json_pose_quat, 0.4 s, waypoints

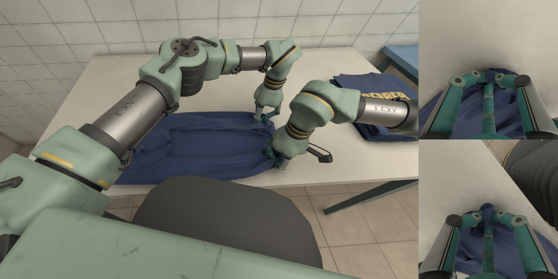R 390 -147 18, 0 0 -100, -50 87 0, 5, tips 0 -12 144, 8 4 143, -9 6 143. L 567 -94 17, 0 0 -100, 0 -100 0, 4, tips 0 11 144, 8 -4 143, -9 -4 143. Base. Head 11 54. Camera 97 11 490, 57 12 -81, 20 -98 0
{"right": {"position": [0.390, -0.147, 0.018], "rotation": [0.001, -0.258, 0.966, 0.002], "gripper": 0.005, "thumb": [0.000, -0.012, 0.144], "index": [0.008, 0.004, 0.143], "middle": [-0.009, 0.006, 0.143]}, "left": {"position": [0.567, -0.094, 0.017], "rotation": [0.002, 1.000, -0.001, 0.001], "gripper": 0.004, "thumb": [0.000, 0.011, 0.144], "index": [0.008, -0.004, 0.143], "middle": [-0.009, -0.004, 0.143]}, "base": [0.000, 0.000, 0.000], "head": [0.199, 0.948]}

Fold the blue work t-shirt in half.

{"right": {"position": [0.378, -0.112, 0.057], "rotation": [0.000, -0.258, 0.966, -0.011], "gripper": 0.008, "thumb": [0.000, 0.006, 0.134], "index": [-0.013, -0.007, 0.127], "middle": [0.012, -0.007, 0.128]}, "left": {"position": [0.561, -0.058, 0.056], "rotation": [0.043, 0.999, -0.001, 0.010], "gripper": 0.006, "thumb": [0.000, -0.005, 0.134], "index": [-0.013, 0.007, 0.128], "middle": [0.012, 0.007, 0.128]}}
